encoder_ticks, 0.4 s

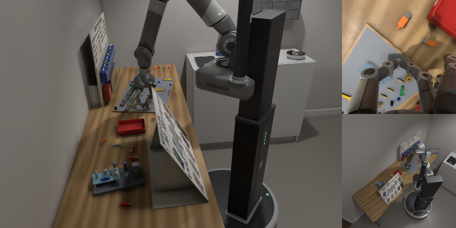R joints -27 33 0 127 9 19 -59, 440 210 904, 3 9 -100, 38 92 9, 0, tips 0 -14 176, 30 115 165, 0 10 178, -30 117 163. Torso joints 850. Base. Camera -486 1220 1611, 52 -70 -50, -81 -58 -4
1742,2428,2045,3493,2148,2260,1381,0,0,-14,176,30,115,165,0,10,178,-30,117,163,850,0,0,2048

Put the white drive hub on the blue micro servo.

1724,2389,2025,3498,2142,2301,1370,0,0,-4,172,30,102,173,0,-6,171,-30,105,172,850,0,0,2048
